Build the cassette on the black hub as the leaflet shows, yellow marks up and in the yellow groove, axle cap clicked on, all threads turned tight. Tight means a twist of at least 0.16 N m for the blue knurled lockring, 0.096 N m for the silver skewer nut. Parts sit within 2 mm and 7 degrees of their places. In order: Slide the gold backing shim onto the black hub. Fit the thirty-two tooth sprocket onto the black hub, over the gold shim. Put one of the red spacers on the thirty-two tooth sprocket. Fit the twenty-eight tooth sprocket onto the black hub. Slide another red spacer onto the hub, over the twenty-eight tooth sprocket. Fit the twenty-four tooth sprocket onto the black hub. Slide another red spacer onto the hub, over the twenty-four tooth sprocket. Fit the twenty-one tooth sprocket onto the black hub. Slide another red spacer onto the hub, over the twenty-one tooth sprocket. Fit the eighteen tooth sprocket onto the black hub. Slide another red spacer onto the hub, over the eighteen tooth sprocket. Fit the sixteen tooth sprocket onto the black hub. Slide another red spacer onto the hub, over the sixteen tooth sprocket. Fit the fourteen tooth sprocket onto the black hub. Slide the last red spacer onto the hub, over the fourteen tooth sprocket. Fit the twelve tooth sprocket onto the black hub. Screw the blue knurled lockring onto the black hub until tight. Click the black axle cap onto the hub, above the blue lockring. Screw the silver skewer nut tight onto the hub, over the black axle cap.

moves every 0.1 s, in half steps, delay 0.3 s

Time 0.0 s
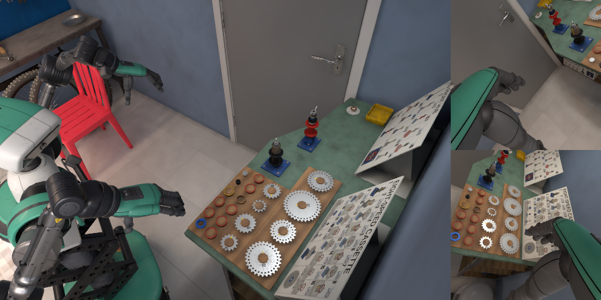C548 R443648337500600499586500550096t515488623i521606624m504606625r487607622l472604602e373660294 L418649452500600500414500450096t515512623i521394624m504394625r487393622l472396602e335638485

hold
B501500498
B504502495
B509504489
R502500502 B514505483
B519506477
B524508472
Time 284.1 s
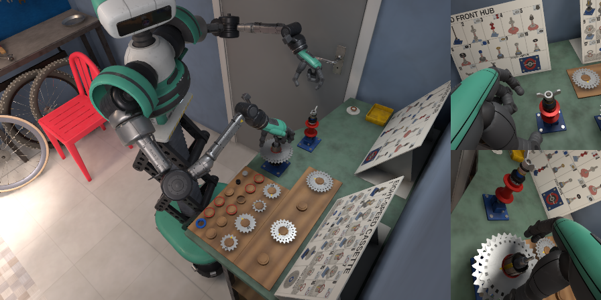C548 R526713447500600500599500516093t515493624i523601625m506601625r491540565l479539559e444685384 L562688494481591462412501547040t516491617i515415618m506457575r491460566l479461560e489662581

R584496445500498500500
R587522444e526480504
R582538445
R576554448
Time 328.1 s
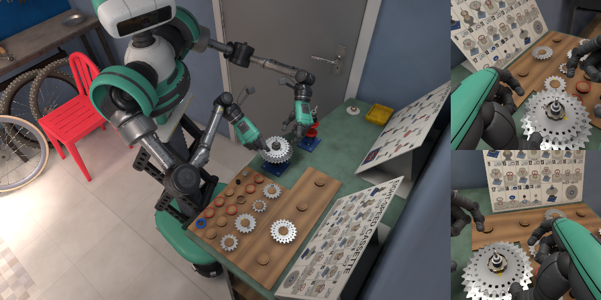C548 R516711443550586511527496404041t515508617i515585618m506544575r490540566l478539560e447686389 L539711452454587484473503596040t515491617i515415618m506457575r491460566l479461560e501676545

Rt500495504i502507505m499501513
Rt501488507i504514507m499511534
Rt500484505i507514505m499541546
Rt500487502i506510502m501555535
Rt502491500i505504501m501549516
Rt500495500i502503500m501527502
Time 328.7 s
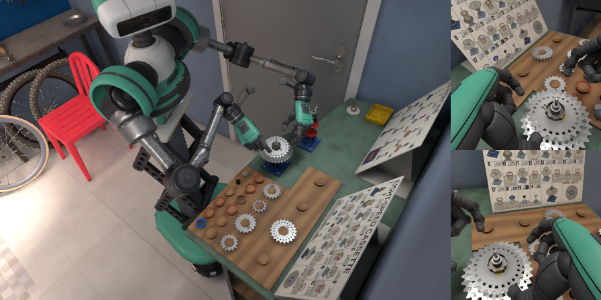C548 R516711443550586511527496404047t515505619i516590621m506543583r490540566l478539560e447686389 L539711452454587484473503596040t515491617i515415618m506457575r491460566l479461560e501677545

Rm500511500
Ri500502499
Re509490495
Re520474489
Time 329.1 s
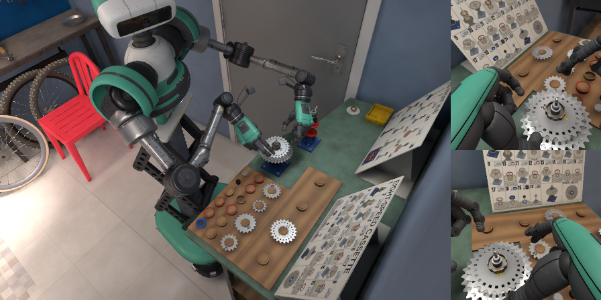C548 R516711443550586511527496404096t516488623i523604625m506600626r490540566l478539560e447686389 L539711452454587484473503596040t515491617i515415618m506457575r491460566l479461560e501677545

Re529460485 L500498500
Re531456485
R502496502500500502500t500507502i500492502m500496500e537448488 L500492502500498500500
R501488504501504508500t500513502i500486502m500491500e550428492 L501474506500490500500
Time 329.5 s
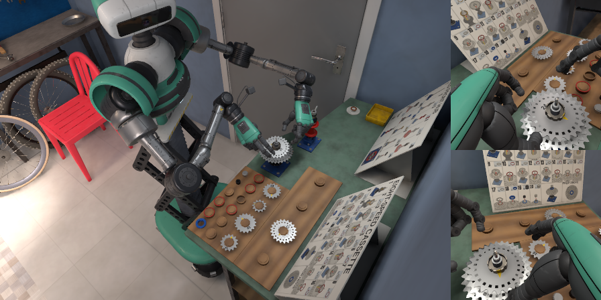C548 R516711443550586511527496404096t515487623i524605624m506606626r490540566l478539560e449684388 L539712451454587484473503596040t515491617i515415618m506457575r491460566l479461560e501677545

R504476501500508514500t500515502i500485501m500489500e561410500 L506454513500482500500
R508468499499512520500t500510500i500490499m500489499e559410510 L513448529502472498500
R516468503498516524500i500491500m500489500e555416521 L521454546502466498500
R525472508499518528500i500496500m500488500e549428533 L530462564502464498500
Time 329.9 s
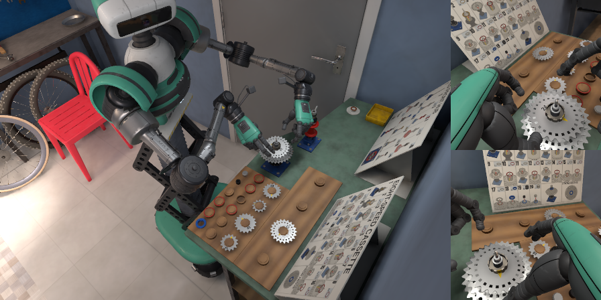C548 R516710443549586510526497404092t515493624i524598626m506602626r490540566l478539560e457672385 L539709452454587483470503595040t515491617i515415618m506457575r491460566l479461560e501676546

R531480509499518528500t499502498i500495500m500495500e542444540 L538468577504462499500
R535490512499516528500m500495500e535460544 L543472584504460499500
R535500512497516528500t500505500e532472550 L543472584504462499500
R533510510499518528500t500505500e528476551 L543470584502462498500
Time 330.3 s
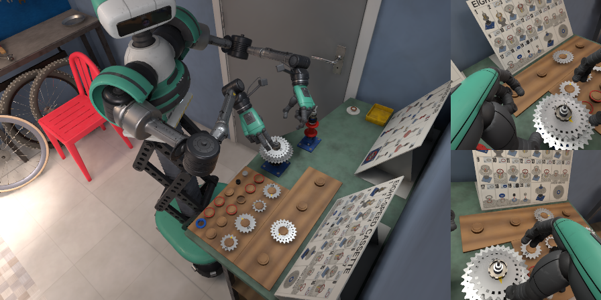C548 R519704444536593505516499401067t516504625i523585626m506587625r490540566l478539560e468655389 L544700460460588475450502586040t515491617i515415618m506457575r491460566l479461560e499673557

R527518507500518526500t500502500i500499500e524478549 L541472584504462499500
R519524505500516522500t500507500i500496500m500496499r500500499l500500499e519482544 L541472582504462499500
R512528504499512520500t500501500i501500500m501500500r500500501e514490539 L536476573504466499500
R506524501499510516500t500501500i500501500r500500501e509494530 L527480555502474498500
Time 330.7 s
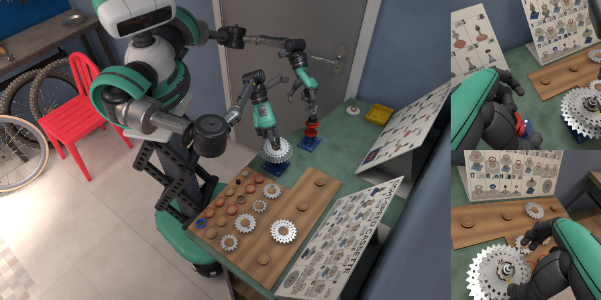C548 R524704446520598501505500400060t515507624i523582625m506583625r490540566l478539560e475648399 L552695475468589468430501572040t515491617i515415618m506457575r491460566l479461560e494668571

R502518498500506510500t500499500l501500500e505496517 L518488536502484498500
R500510498501504504500m500501500 L508494515
L503496505500498500500
R500500500500500500500
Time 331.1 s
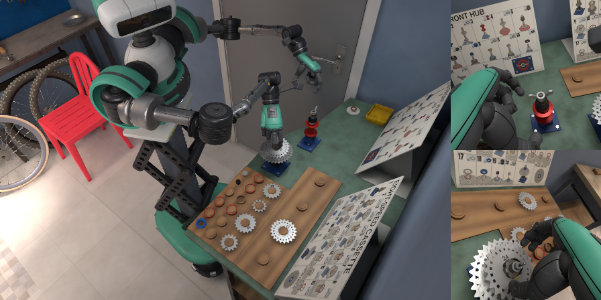C548 R528710447502600500493500400055t515511624i524581625m507582625r490540566l478539559e479646407 L561689492479590463413500550040t515491617i515415618m506457575r491460566l479461560e490663580

hold
R498504502
R496514501
R496522501498500500500
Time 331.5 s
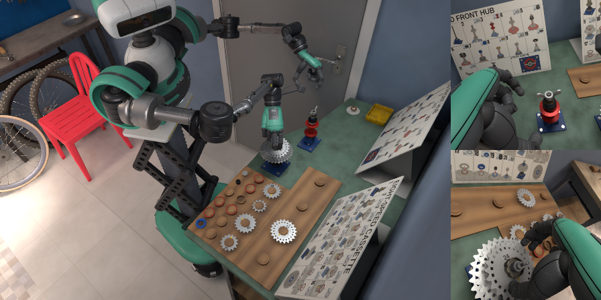C548 R528711446500600500491500400056t515511624i523582625m507583625r490540566l479539559e479646408 L562688494481591462412501547040t515491617i515415618m506457575r491460566l479461560e489662581

R496520501
R498516500
R500514500
R500514500
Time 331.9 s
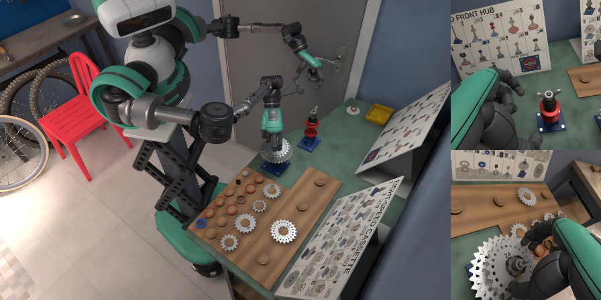C548 R527714447500600500492500400056t515511624i523582625m507583625r490540566l479539559e479647408 L562688494481591462412501547040t515491617i515415618m506457575r491460566l479461560e489662581

R500512500
R500512500
R500512500
R498510500
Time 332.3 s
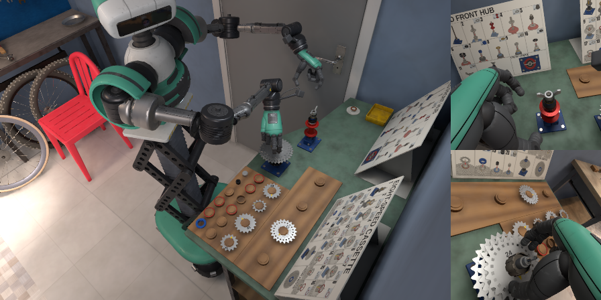C548 R527717447500600499492499400056t515511624i523582625m507583625r490540566l479539559e479649409 L562688494481591462412501547040t515491617i515415618m506457575r491460566l479461560e489662581

R498500500
R500494500
R500492500
hold
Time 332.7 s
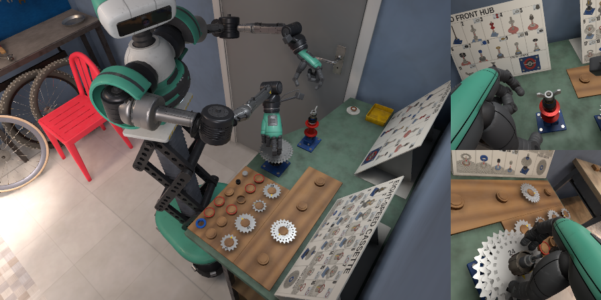C548 R527719447500600499492499400056t515511624i523582625m507583625r490540566l479539559e479650410 L562688494481591462412501547040t515491617i515415618m506457575r491460566l479461560e489662581

hold
hold
R500484500500492500500t500501500i500499500m500499500
R500466500500482500500
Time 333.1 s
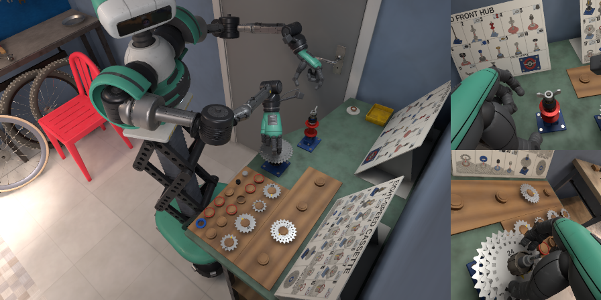C548 R527718447500600499492499400056t515511624i523582625m507583625r490540566l479539559e479650409 L562688494481591462412501547040t515491617i515415618m506457575r491460566l479461560e489662581

R498448498500474500500e498458473
R495440495500468500500
R486442486500464500500
R476454476500464502500
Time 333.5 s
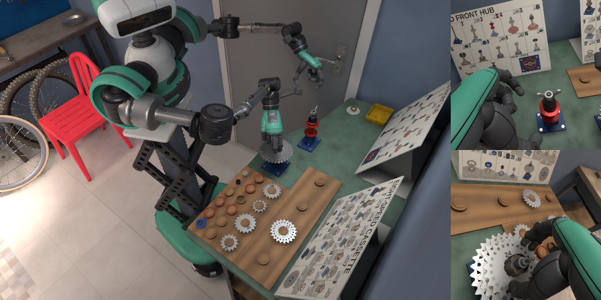C548 R527714447500600499500499400055t515512624i523581625m507582625r490540566l479539559e478648408 L562688494481591462412500547040t515491617i515415618m506457575r491460566l479461560e489662581

R466474464498464502500e474454437
R459488457498462500500e470450438
R453498452500462500500e459460428
R451506451500464502500 Le500496502
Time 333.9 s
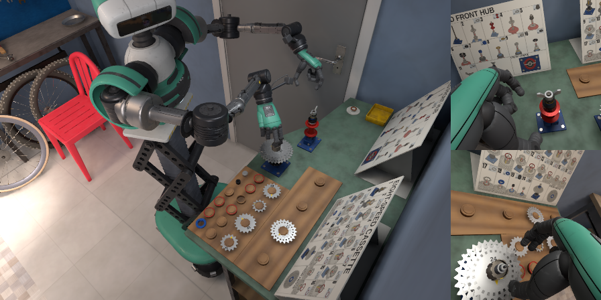C548 R523703443500600500525499403055t515512624i523581625m507582625r490540566l479539559e476639399 L562688494481591462412501547040t515491617i515415618m506457575r491460566l479461560e489662581

R455514454500464502500
R462526461500464500500
R470538473500464500500e459520453
R481544483500462500500e466528464
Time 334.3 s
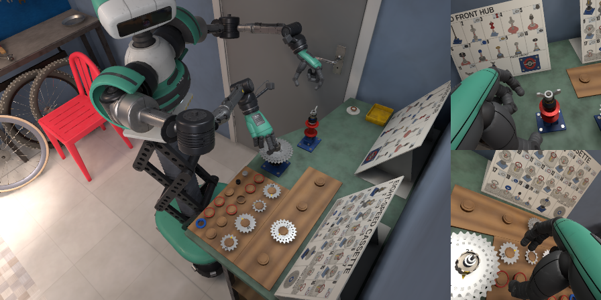C548 R515703435501600499547499412055t515512624i523581625m507582625r490540566l479539559e468631384 L562688494480591462412500547040t515491617i515415618m506457575r491460566l479461560e489662581

R489556490500462500500e474524473 L500500500
R493566495500462500500
R496572497500464500500
R498572500500464500500
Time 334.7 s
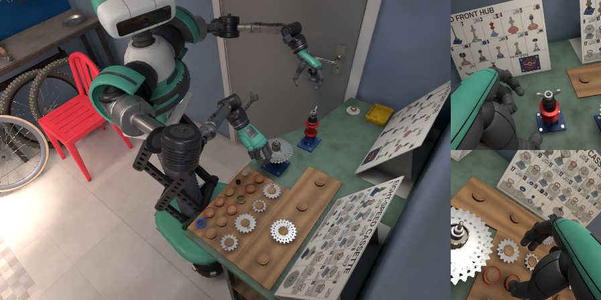C548 R509710429501600499569499427055t515512624i523581625m507582625r490540566l479539559e460633374 L562688494481591462412501547040t515491617i515415618m506457575r491460566l479461560e489662581

R500572500500464500500e494522497
R500566500500468498500
R500550500500476498500
R500536500500484498500e491524494
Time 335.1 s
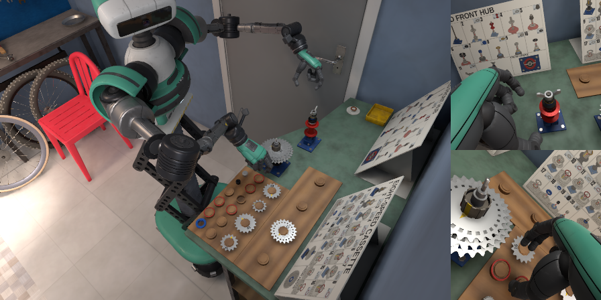C548 R508726428501600499587499451055t515512624i523581625m507582625r490540566l479539559e456639371 L562688494481591462412501547040t515491617i515415618m506457575r491460566l479461560e489662581

R500518500500490500500e493514495
Re494510497
hold
hold
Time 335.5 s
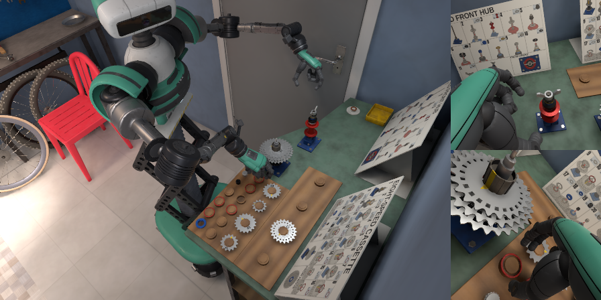C548 R508736428502600499594498466055t515512624i523581625m507582625r490540566l479539559e455643371 L562688494481591462412501547040t515491617i515415618m506457575r491460566l479461560e489662581

R502512502
R503524505
R503526505
R502522502502500500500
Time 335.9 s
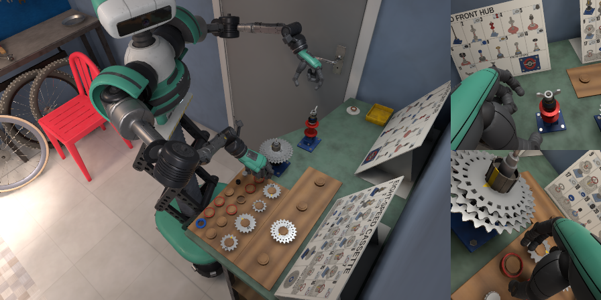C548 R508737428501600499594498467055t515512624i523581625m507582625r490540566l479539559e455644370 L562688494481591462412501547040t515491617i515415618m506457575r491460566l479461560e489662581

R502516502
R500512500
R498506500
hold
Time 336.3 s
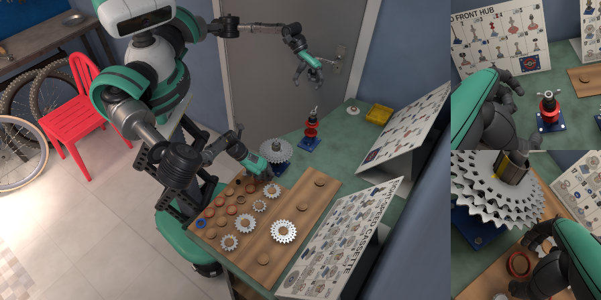C548 R509742429501600500594499467055t515512624i523581625m507582625r490540566l479539559e456647372 L562688494481591462412500547040t515491617i515415618m506457575r491460566l479461560e489662581

R500500500
hold
Rt500503500i500497500m500497500
Rt500508500i500492500m500491500
R500500498t500512500i500489500m500488500
Rt500504500i500498500m500498500r500500499
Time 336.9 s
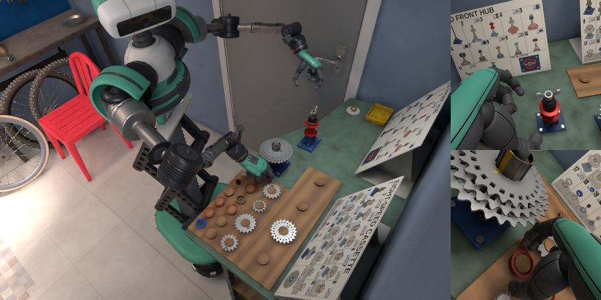C548 R509743429501600500594499467055t515512624i523581625m507582625r490540566l479539559e456648372 L562688494481591462412501547040t515491617i515415618m506457575r491460566l479461560e489662581

Ri500499500m500499500
Ri500499500m500498500
Rt500505499i500495499m500495499
Rt500510498i500494499m500494498r500500497l500500498
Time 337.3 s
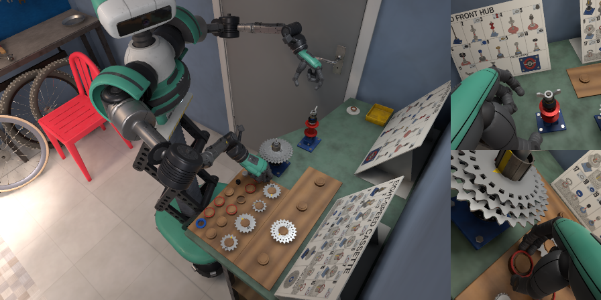C548 R509743429501600500594499467039t515519625i523573625m507574626r490540566l479539559e456648372 L562688494481591462412501547040t515491617i515415618m506457575r491460566l479461560e489662581

hold
R500498500r500500497l501500497
R500492500t501510499i499496500m500494499r500500497
R500482500l501501498
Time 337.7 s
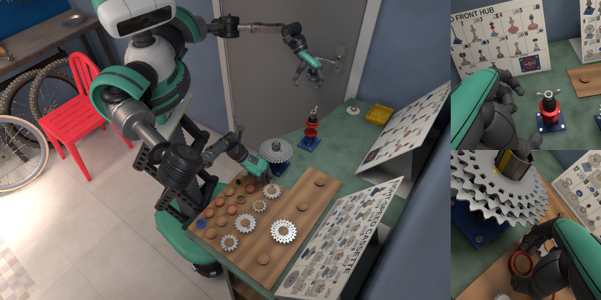C548 R509743429501600500594499467037t515520624i524571625m507572625r490540565l479539559e456648372 L562688494481591462412501547040t515491617i515415618m506457575r491460566l479461560e489662581

R500466500i499495499r500500497l500500498
R500448500t501510498r500500497l500500498
R500424500l500500498
R500406500t501511498r499501497l500501498
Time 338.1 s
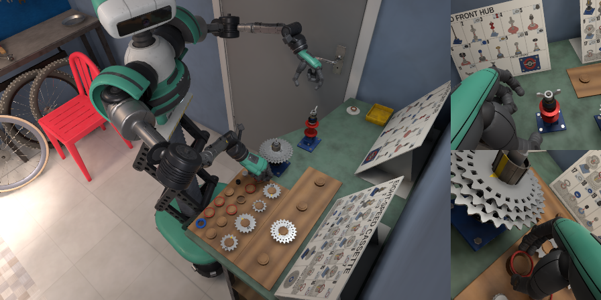C548 R509741429501600500594499467036t515520624i524571626m507572625r491540561l480540555e455648371 L562688494481591462412501547040t515491617i515415618m506457575r491460566l479461560e489662581

R500394500l500501498e482442485
R504392503e486438489
R517396517
R533410532r500502499l500501499
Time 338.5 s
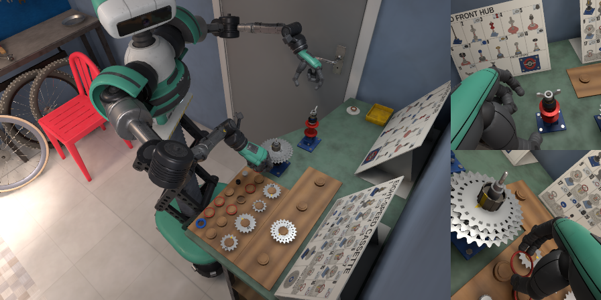C548 R509727429502600500594499467036t515520624i523570625m507572625r491540558l479540553e452641368 L562688494481591462412501547040t515491617i515415618m506457575r491460566l479461560e489662581

R554438554
R568470568498502500500e571486563
R564500567e568502566
R552516555500500500500e553510558
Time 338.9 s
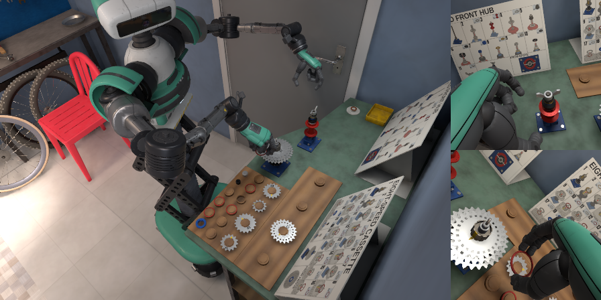C548 R513704433502600500594499467036t515520624i523570625m507572625r490542556l478541551e452630368 L562688494481591462412501547040t515491617i515415618m506457575r491460566l479461560e489662581

R533534534
R519542517
R507548505
R502542502
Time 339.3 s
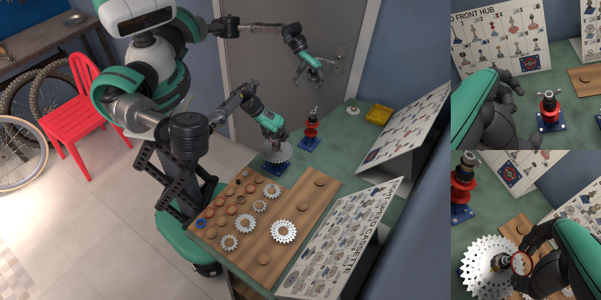C548 R526705446501600500594499466036t515520624i523570625m507572625r490542556l478541551e465630380 L563688495481591462412500547040t515491617i515415618m506457575r491460566l479461560e489662581

R500524500
R500508500
hold
hold
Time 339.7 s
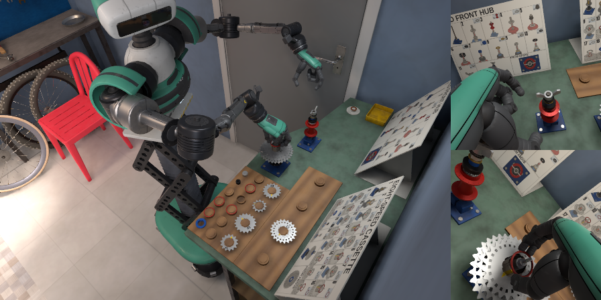C548 R527713447501600500594499466036t515520624i523570625m507572625r490542556l478541551e468635384 L562688494481591462412501547040t515491617i515415618m506457575r491460566l479461560e489662581

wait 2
R500500502
R501502504
R501504504
R500504502
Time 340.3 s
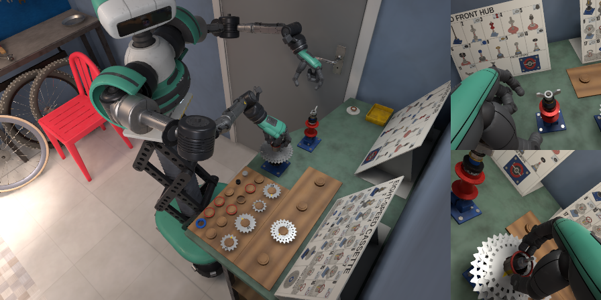C548 R527714447501600500594499466036t515520624i523570625m507572625r490542556l478541551e468636384 L562688494481591462412501547040t515491617i515415618m506457575r491460566l479461560e489662581

R498504498
R498504498
R500504498
hold
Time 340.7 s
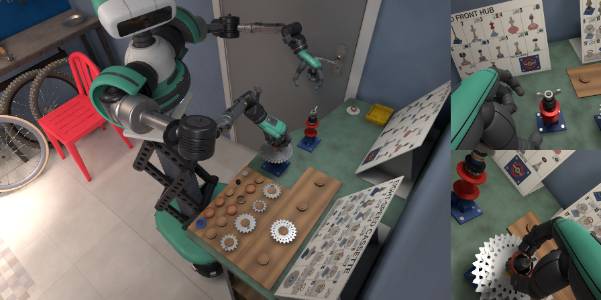C548 R527715448501600500594499466036t515520624i523570625m507572625r490542556l478541551e468636384 L562688494481591462412501547040t515491617i515415618m506457575r491460566l479461560e489662581

R500504500
R500506500
hold
hold
